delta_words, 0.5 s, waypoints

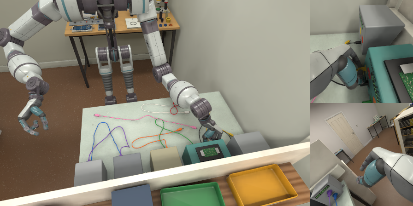R -533 781 472, 66 43 -62, -68 -1 -73, 12, tips 22 35 153, 23 80 155, 8 55 93. L 348 911 468, -11 84 -53, -90 -32 -31, 0, tips 23 -43 132, 27 -69 136, 9 -56 78. Base. Camera 943, 3 76 65, 100 -4 0

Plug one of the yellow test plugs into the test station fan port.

R down 1 near 1 tipaway 0 open 1t500499501i500501500m500500500 L down 2 near 8 tipaway 0t503478488i505522485m500500500 B500500500
